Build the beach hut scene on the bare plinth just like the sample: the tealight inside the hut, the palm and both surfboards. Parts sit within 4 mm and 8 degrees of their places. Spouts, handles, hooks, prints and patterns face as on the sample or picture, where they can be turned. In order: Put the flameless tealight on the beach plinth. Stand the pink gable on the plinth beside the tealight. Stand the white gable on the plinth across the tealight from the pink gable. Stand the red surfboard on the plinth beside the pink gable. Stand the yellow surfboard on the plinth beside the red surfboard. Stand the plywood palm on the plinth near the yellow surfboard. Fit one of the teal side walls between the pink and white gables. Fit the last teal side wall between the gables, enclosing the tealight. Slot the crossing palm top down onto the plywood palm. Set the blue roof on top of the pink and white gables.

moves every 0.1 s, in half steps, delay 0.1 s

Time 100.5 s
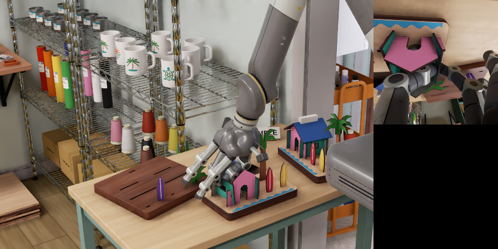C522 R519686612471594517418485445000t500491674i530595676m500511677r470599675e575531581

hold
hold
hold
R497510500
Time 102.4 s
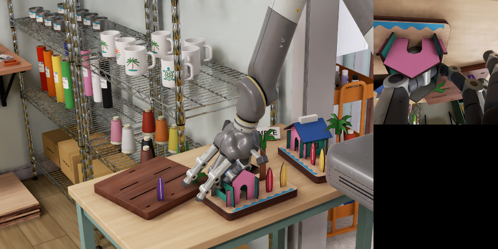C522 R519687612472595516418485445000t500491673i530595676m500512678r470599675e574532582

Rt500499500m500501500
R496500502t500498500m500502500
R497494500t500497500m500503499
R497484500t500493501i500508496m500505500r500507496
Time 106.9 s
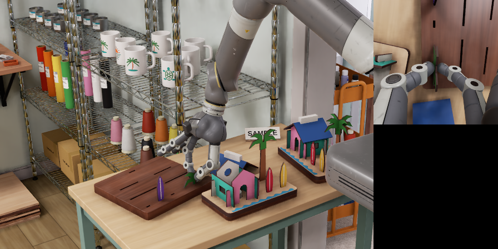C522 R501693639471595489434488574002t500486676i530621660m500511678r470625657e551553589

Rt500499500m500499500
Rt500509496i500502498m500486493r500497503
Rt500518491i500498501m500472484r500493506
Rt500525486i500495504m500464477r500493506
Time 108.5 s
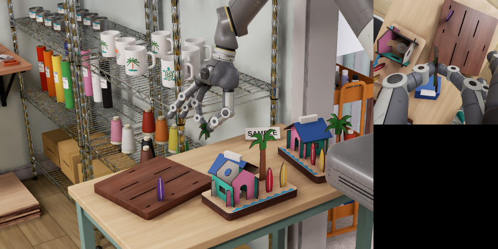C522 R513653639475595480414488549000t500489675i530599674m500509677r470596676e572533582

R542452501498462499500i500495502
R542472504498462499500
R540488503498462499500
R542498501498462499500
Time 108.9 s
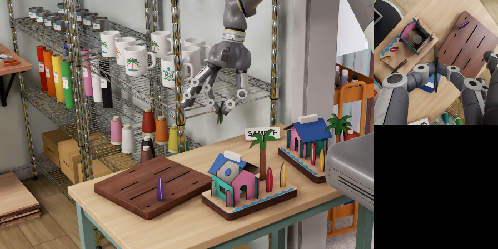C522 R522645639482595474403488522000t500489675i530595676m500509677r470595676e578530584

R543500500500464500500e504500508
R543500502500464500500
R542500501500464497500
R542500501500464497500
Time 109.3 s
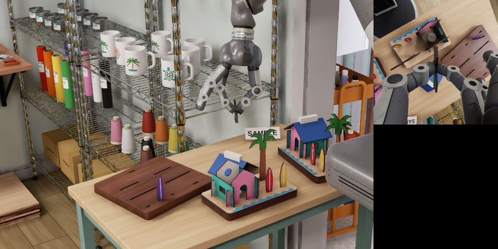C522 R532645639490595470401488494000t500489675i530594676m500509677r470595676e580530586

R542500501500464500500
R541502498500464500500
R540510500498466499500
R539520502498466499500
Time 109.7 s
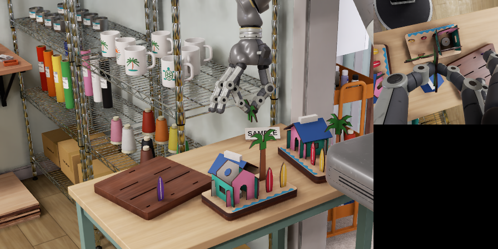C522 R541646639498595468406488467000t500489675i530594676m500509677r470595676e582529587

R533528500500472500500
R526532499501478498500
R517526500501486498500
R506518502
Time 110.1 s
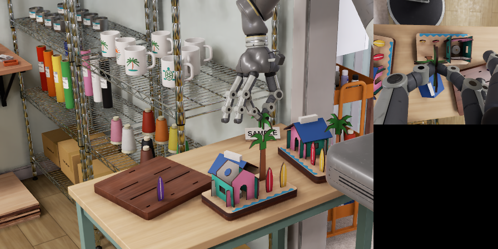C522 R547653640505595469414488451000t500489675i530594676m500509677r470595676e581530589

R502508501
R501502498500500500500
hold
hold
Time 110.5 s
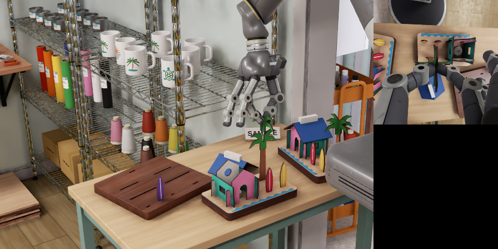C522 R547654640505595469414488451000t500489675i530594676m500509677r470595676e581531590

hold
R500502500
R501506498499500502500
R503506500
R503506500
hold
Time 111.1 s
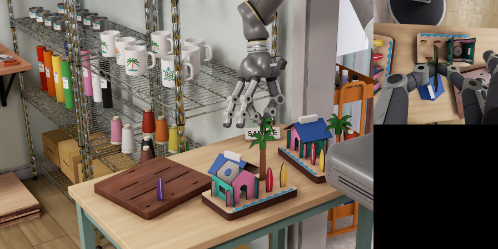C522 R548655640504595468414487451000t500489675i530594676m500509677r470595676e581531590

R500504500
R500506500
R500508500
R500508500
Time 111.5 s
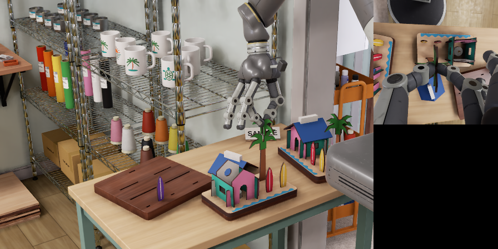C522 R548656639504595468414487451000t500489675i530594676m500509677r470595676e580531591

R500508500
R500510500
R502510501
R502508501
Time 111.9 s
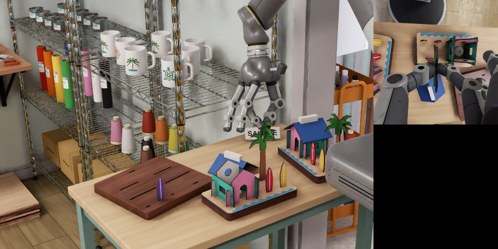C522 R547658639504595468414487451000t500489675i530594676m500509677r470595676e580532592

R500508500
R501506498e492504497
hold
hold
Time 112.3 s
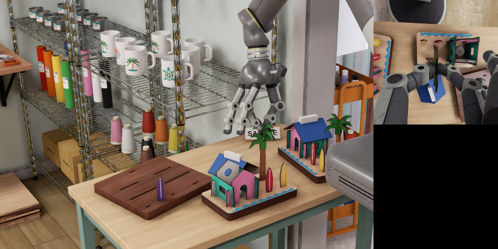C522 R548659639504595468414487451000t500489675i530594676m500509677r470595676e578533591

hold
Rt500518491m500473485
R500498500t500506498m500490496
Rt500499500m500501500
R500496500t500498500m500502500
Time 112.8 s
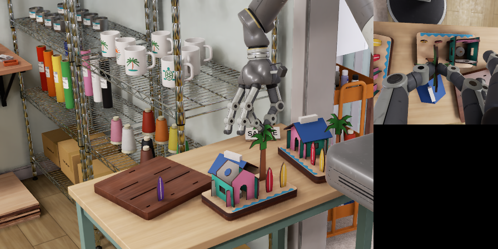C522 R548659639504595468414487451001t500487675i530594676m500511678r470595676e579532591

R500492500t500497500m500502500
R500486500t500496499m500503499
R500476500500502500500t500486500i500514493m500513500r500514493
R502468501500504500500t500480501i500517491m500520501r500520489
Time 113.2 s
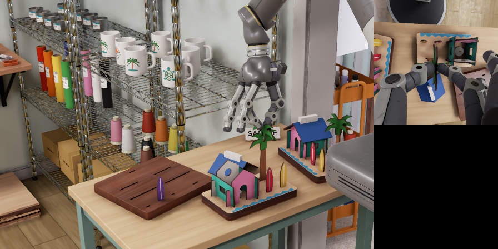C522 R548656639504595468413487452010t500482675i530597675m500515677r470598675e580531590

R502468501502510501500i500517490m500517501r500522486
R500476500504518501500i500516489r500515489
R501488498506526499500i500514490r500510492
R501496498506532499500i500510492r500507495
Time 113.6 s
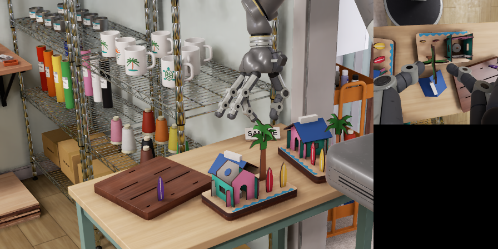C522 R548651639499596471408488463043t500466676i530620661m500532678r470620661e584528587

R500498500506534499500m500501500
R500500500507534500500i500502498
R501500498507534500500i500504496
R501498498507534498500r500501499
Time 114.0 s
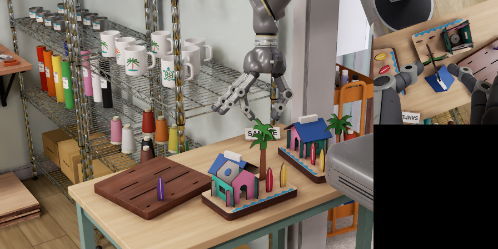C522 R548651639492597478401490492044t500465676i530622660m500533678r470623659e588526583

R501500498507534498500r500502498
R500500500507534498500
R501500498507534498500
R498498499507534498500
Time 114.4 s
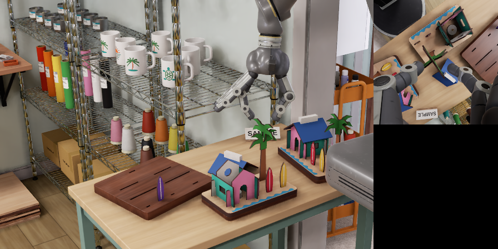C522 R548651639489598484401492515044t500465676i530622660m500533678r470623659e591524579

R500498497506534495500e504494478
R500500500506534495500
R498500499506534495500
R500500500506534495500
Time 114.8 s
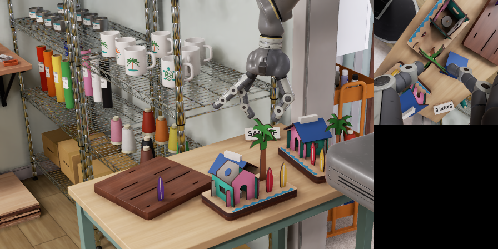C522 R547651639490599492409494540044t500465676i530622660m500533678r470623659e592523575

R500498500504534495500
R500500497504534495500
R500500500505534494500
R500500500505536494500
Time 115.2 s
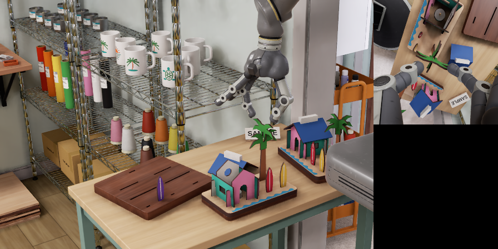C522 R547650639493600498425496566044t500465676i530622660m500533678r470623659e593522573

R498500499503534492500
R498500499502532494500
R497500500502530494500
R500500500502524494500
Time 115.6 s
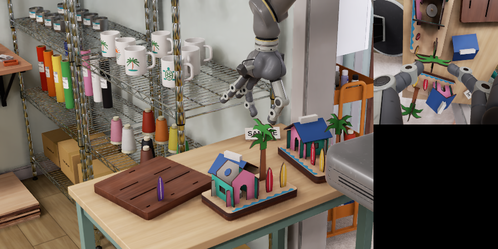C522 R547650639498600501443498582044t500465676i530622660m500533678r470623659e591523571

R500500500501516496500
R500500500501508498500
hold
hold
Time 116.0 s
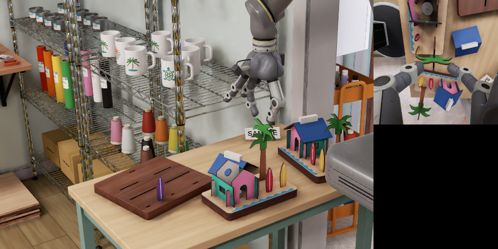C522 R547651639499600502448498585044t500465676i530622660m500533678r470623659e590523570

R500504500500500500500
R498508499
R498510499
R500512500
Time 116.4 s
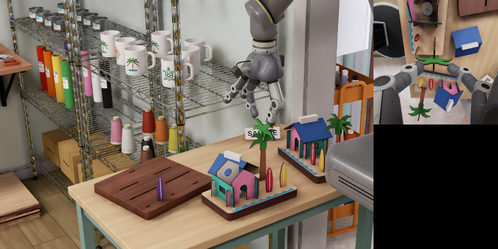C522 R547652639499600502448498585044t500465676i530622660m500533678r470623659e589523571

R503514500
R503516500
R500516500
R499516502
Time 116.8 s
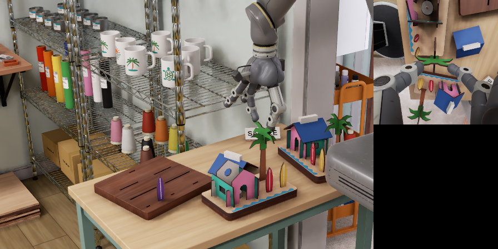C522 R547656639499600502448498585044t500465676i530622660m500533678r470623659e587524571

R499514502
R500514500e484506501
R502514501e484506501
R500514500t500499500
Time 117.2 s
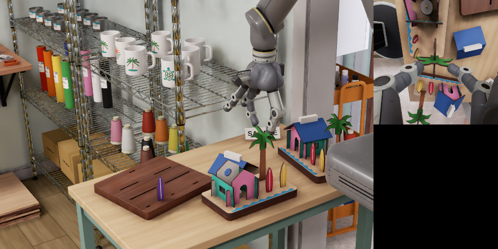C522 R547659640499600502448498585044t500465676i530622660m500533678r470623659e583525572

R500516500
R500514500
R501512498
R502512501t500503499i500502498m500496499r500502498
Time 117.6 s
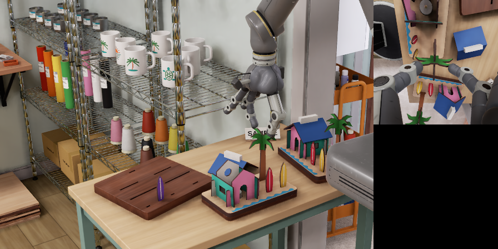C522 R547660639499600502448498585049t500463676i530622660m500535678r470623659e582526572

Rt500507499i500500499m500490498r500499501
Rt500512497i500497503m500483496r500496504
Rt500517496i500495504m500476494r500493506
R501512498i500494505r500491507
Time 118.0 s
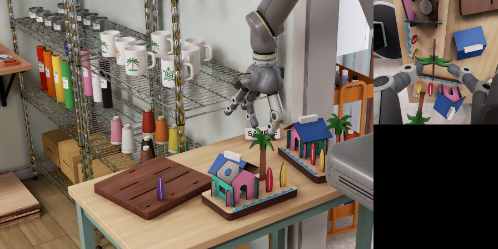C522 R547660640499600502448498585038t500467675i530617663m500528676r470619662e582526572

Rt500512498i500493505m500485497r500492506
R500510500t500507499i500496503m500494499r500496503
R499496504t500497502i500504497m500508503r500504497
R499494504502502501500t500490503i500510492m500518505r500509493
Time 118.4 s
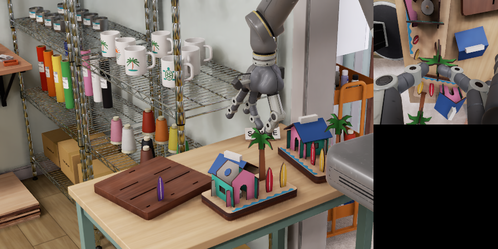C522 R547659640499600501448499585021t500474674i530614666m500518674r470614666e583526572

R500496503t500488503m500519505
R500494500502498501500i500508493r500506494
R499492502500496500500r500505495
R496488505500490500500r500505496
